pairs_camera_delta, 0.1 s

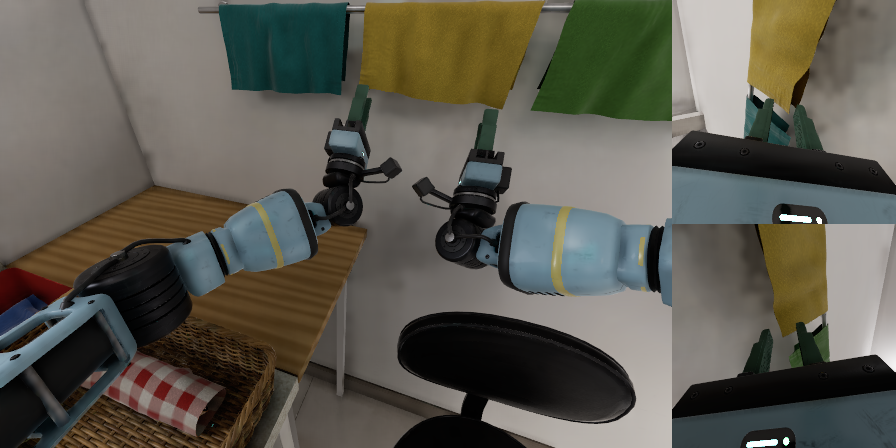R 254 -168 501, 24 -96 14, -25 -20 -95, 33. L 51 -230 547, 24 -96 13, 24 19 95, 28. Base. Head 10 35. Camera 1392, 0 -82 -57

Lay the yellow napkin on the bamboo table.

R: position x=+3 y=-10 z=+1 | L: position x=+2 y=-9 z=+1 | base forward=+0 left=+0 turn_left=+0.0 | head pan=-0.1 tilt=-0.2
